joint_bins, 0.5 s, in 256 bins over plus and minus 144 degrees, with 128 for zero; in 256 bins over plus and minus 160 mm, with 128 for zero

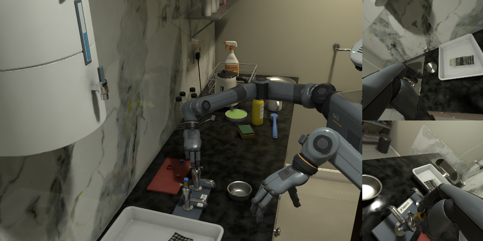R joints 58 68 -51 87 111 -68 -49, 622 -255 1012, 0 -1 -100, 29 96 -1, 13, tips 17 33 123, 25 63 124, 6 63 124, -13 40 60. L joints 31 74 1 126 71 -96 43, 523 306 1208, 0 0 -100, -100 0 0, 96, tips 17 13 122, 29 -106 123, 6 -107 125, -18 -107 121. Torso joints 690. Base. Camera 890 1052 1895, -14 -88 -46, -98 19 -5

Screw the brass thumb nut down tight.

125 137 121 148 92 143 195 1 127 124 130 129 131 129 128 130 128 128 129 126 128 128 128 128 128 128 128 255 128 128 128 128 128 128 128 128 128 128 128 128 128 128 128 128
